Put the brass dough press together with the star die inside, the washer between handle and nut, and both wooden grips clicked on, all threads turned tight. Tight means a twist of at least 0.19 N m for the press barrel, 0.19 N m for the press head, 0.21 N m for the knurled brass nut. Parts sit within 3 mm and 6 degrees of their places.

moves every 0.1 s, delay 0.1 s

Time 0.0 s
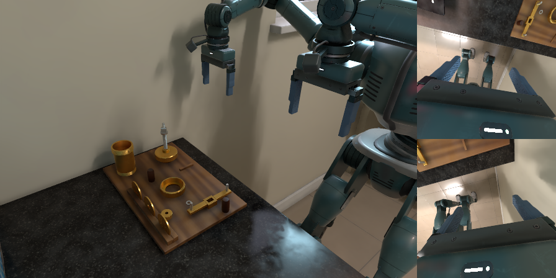C532 R510592469501600500441501581110e558527526 L557573379500600500440500580110e617531336

hold
B504502500
B515507501
B528513502
B540519502
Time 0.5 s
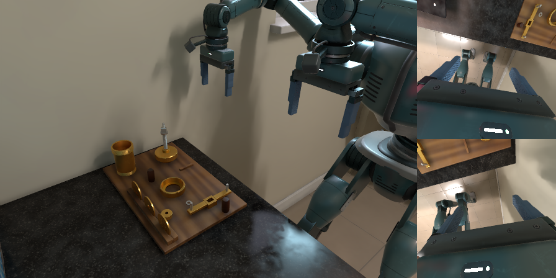C532 R507592463501600499441501580110e555527520 L555573374500600500440500580110e614531330

B548523502
B551524502
B549523502
B543520502
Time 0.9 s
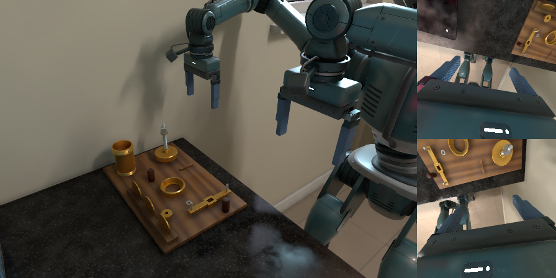C532 R496592443501600500440501580110e546527503 L545573354500600500440500580110e606531314

B533515502
B520509501
hold
hold
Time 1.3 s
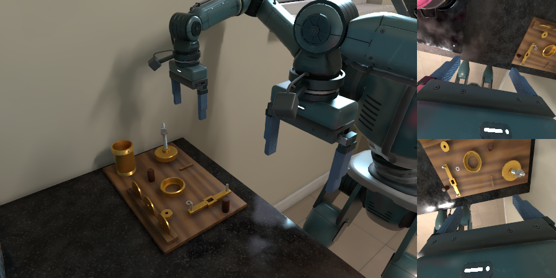C532 R489592430501600500440501580110e537527488 L538573341500600501439500579110e598531299

B500500500
hold
R499501500
R500501504499499500500
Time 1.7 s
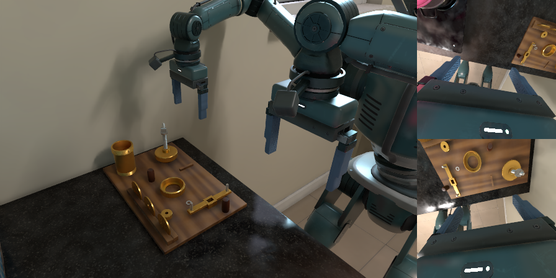C532 R489592430501600500440501580110e537527488 L538573341500600500439500579110e599531299

R501502507498498499500
R501503507498498499500
R502504508497497499500
R503506509497495498500e503518513
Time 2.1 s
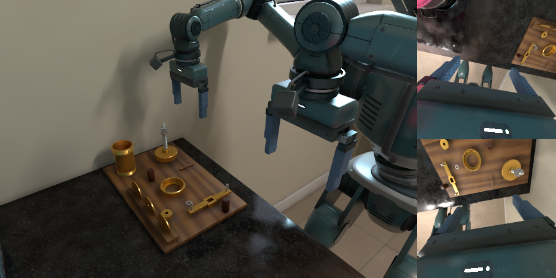C532 R490593434502600496437504578110e539531492 L538573341500600500439500579110e599531299

R503508508496494498500e501522513
R503510506495493498500e502523513
R505511504495491498500e501525511
R505512500495489498500e498528509
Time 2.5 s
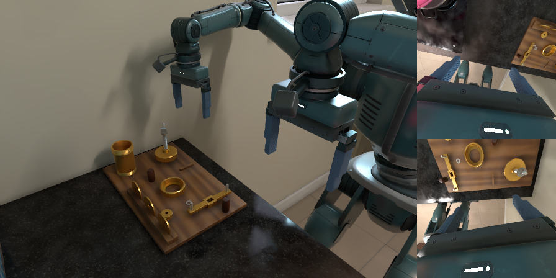C532 R491597437506599489429512570110e540542497 L538573341500600500439500579110e598531299

R505513496494488498500e495529506
R506514491494486498500e493531504
R506513487495484498500e490531500
R506511482495482499500e487530496
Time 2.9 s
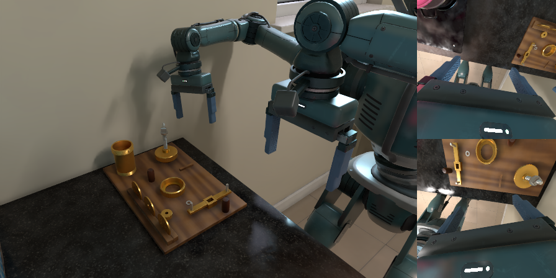C532 R494602434511598483418519554110e538551499 L538573341500600500439500579110e598531299

R506510479495480500500e484527492
R506507475495478501500
R505505473496477502500
R505502471497477503500e479517481 Le500500500
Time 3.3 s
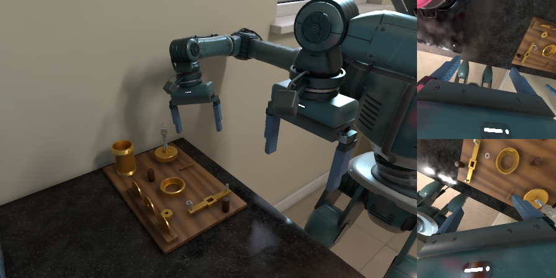C532 R497606423517596480404521520110e529566494 L538573341500600500439500579110e599531299

R505499471499477504500e478510479
R505495469499475506500e477505476
R504494472500476506500e479502476
R503492476501478506500e482499478
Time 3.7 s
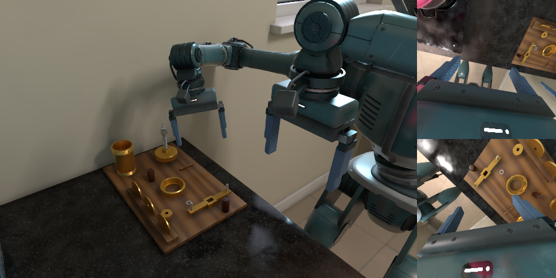C532 R499605410517597485402515485110e520569485 L538573341500600500439500579110e598531299

R502490478502479507500e483495478
R503490480503481507500e485493479
R502490482503483507500e487491481
R501490486504485507500e490490482 Le500500500
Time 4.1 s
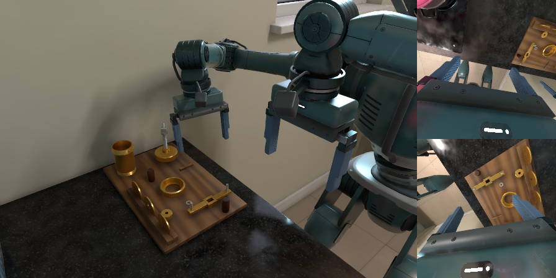C532 R500601401510599493410506457110e514566475 L538573341500600500439500579110e598531299

R501490488504487507500e492488484
R501491491503490505500e494489487
R500493493502492504500e496492491
R500495495502494503500e497495494
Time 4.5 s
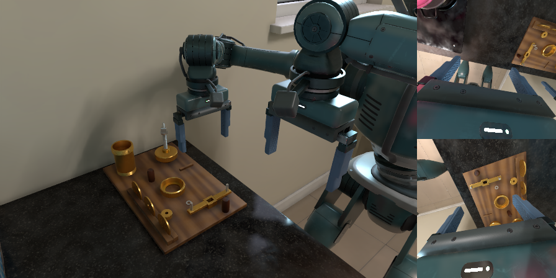C532 R500597397503600498417501444110e511563470 L538573341500600500439500579110e598531299

R500497497502496502500
R500498498
hold
hold
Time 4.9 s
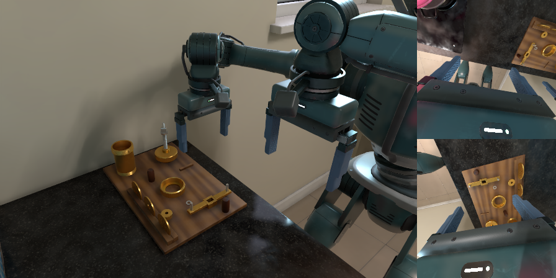C532 R500596396500600500420501440110e510561468 L538573341500600500439500579110e598531299

hold
R495504499500500500460 L500489500500497500500
R488510497500500500460 L503479499500494500500
R478519493500500500460 L513486497500491500500
R469526490499500500460 L525500494500488500500
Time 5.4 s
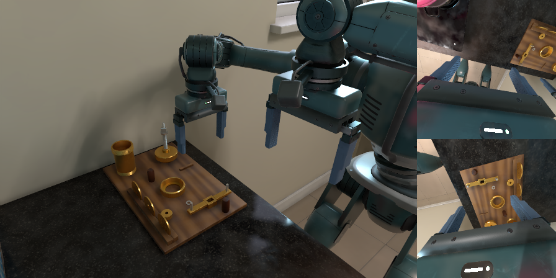C532 R498598395500600500420501440097e510562467 L539568341500600500436500577110e599529299

R463531489500500500460 L534513491500488500500
R461533489500500501460 L539520490500488500500
R460533488500500501460 L540524490500488500500
R460533488499500501460e494508478 L541524491500488500500e531504478
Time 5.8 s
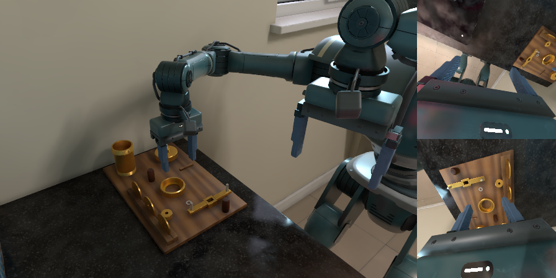C532 R480613390500600500420500440057e507567458 L555574337499600500422500562110e612530287

R463531488499499500468e494507477 L541523491500488499500e532504480
R468526490 L540522491500488499500e531506481
R481516494500500501500 L537521491500489499500e529508483
R493506498 L533519492500490500500e526508486
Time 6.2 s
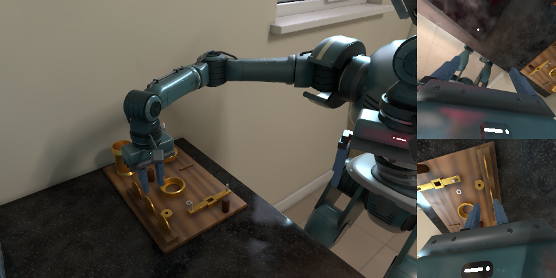C532 R466626386501600500421500439021e505570450 L572584334499600500412500547110e626532279

L520511496e516505492
Le505501498
L499500500500500499500
hold
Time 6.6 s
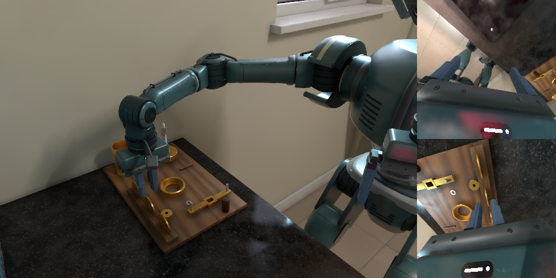C532 R465626386500600500421500439020e505570450 L579588332499600499409499540110e630533277

hold
hold
L500500500
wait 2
R499505500500501500500
R498511500
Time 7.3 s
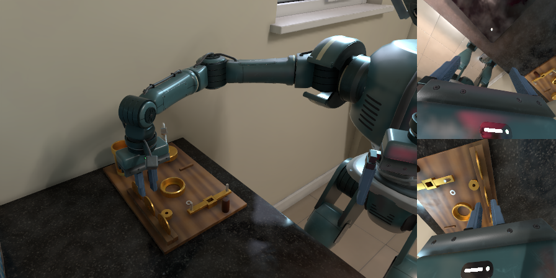C532 R465626386500600499420499439020e505570450 L579588332500600499409500540110e630533277

R499516500
R499517500
R500515500
R500510500500501500479
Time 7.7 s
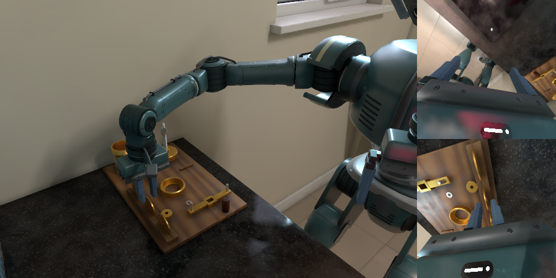C532 R464632386500600500420499440020e505573449 L579588332500600499409500540110e630533277

hold
hold
hold
hold
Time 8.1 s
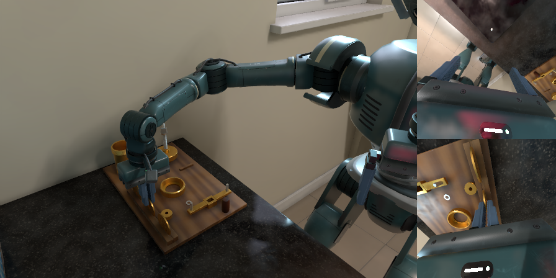C532 R464635386500600500419500441003e505574449 L579588332500600499409500540110e630533277

hold
R500497500
R500493501
R500487500500501500500
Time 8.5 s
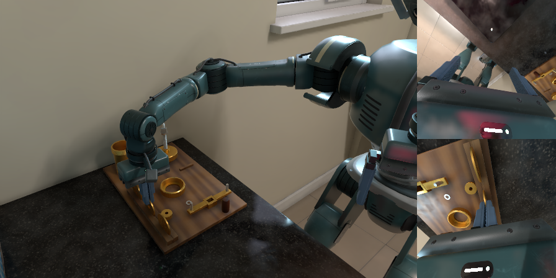C532 R464634386500600500419499441002e505573449 L579588332500600499409500540110e630533277

R501483500498506500500
R502483502493522501500
R503486506487539502500
R506493513483547501500e513499544
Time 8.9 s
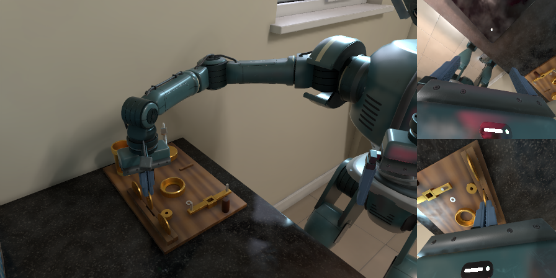C532 R465627387496599490405493470002e506572456 L579588332500600499409500540110e630533277

R509499518480549499500e519499551
R511502520479549495500e523501550
R511502520478548492500e525497546
R511502521477547489500
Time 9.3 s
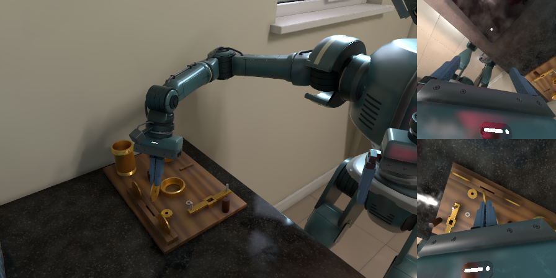C532 R469627395486593467410501544002e516571478 L579588332500600499409500540110e630533277

R511502521475546486500
R511502521474544484500
R511501520473542481500
R511500520472540478500
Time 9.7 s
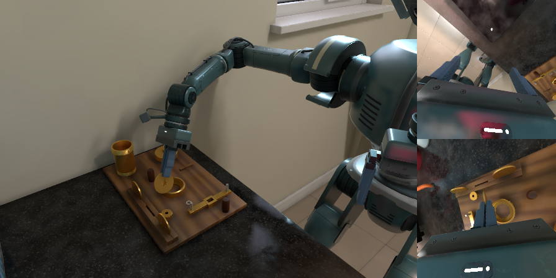C532 R474627404478583448453537580002e526569491 L579588332500600499409500540110e630533277

R511501519472538477500
R508505514474533477500
R504509507477526480500
R500507503486515488500
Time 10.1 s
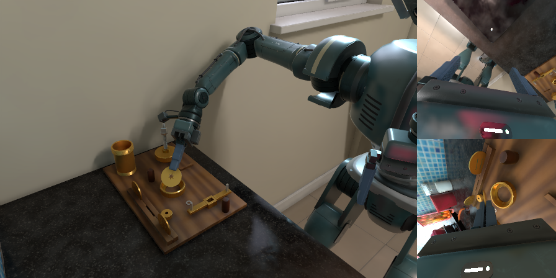C532 R478629411470566431520575563002e539562501 L579588332500600499409500540110e630533277

hold
hold
hold
hold
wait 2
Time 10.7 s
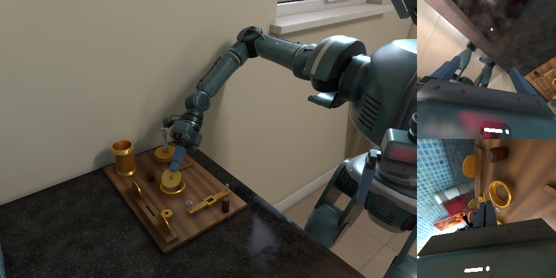C532 R477630411469564430525577559002e539562501 L579588332500600499409500540110e630533277

hold
R500501500
R500503501
R499506502
R498509502
R499511501
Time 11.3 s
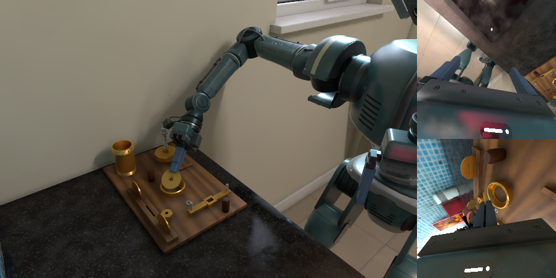C532 R477632412469564430525577559002e538563501 L579588332500600499409500540110e630533277

R500512500
R500510500
R500507500500500499512
hold
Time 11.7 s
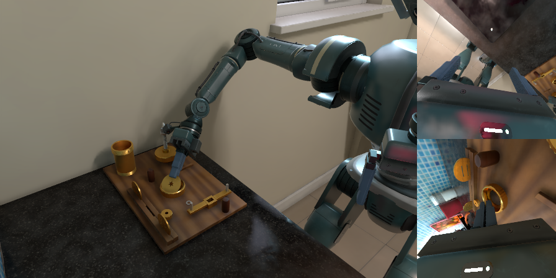C532 R477636412469564430525577559002e537564500 L579588332500600499409500540110e630533277

R500501500
hold
hold
R501500501
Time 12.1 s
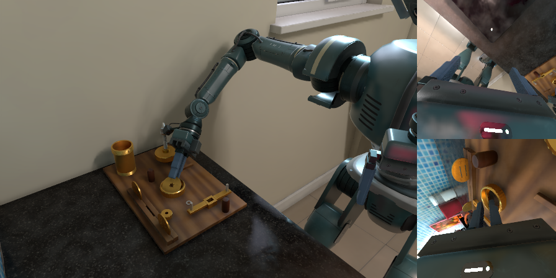C532 R477637412470564430526577559014e537564500 L579588332500600499409500540110e630533277

R502500503
R503500506
R503500507
R503500507
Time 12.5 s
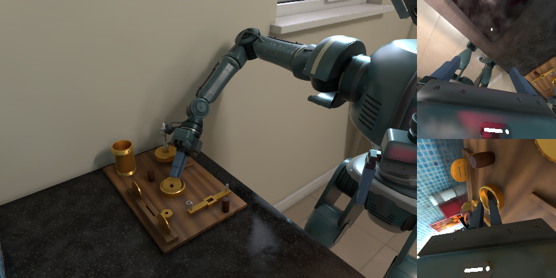C532 R478637414469564430526577559014e538564500 L579588332500600499409500540110e630533277

R503500506
R503500506
R502500505
R501500503
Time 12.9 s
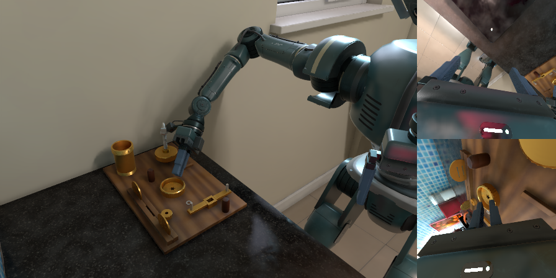C532 R479637417470564430526577559014e540563502 L579588332500600499409500540110e630533277

hold
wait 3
R500498500
R500495500
R500488500502500500500
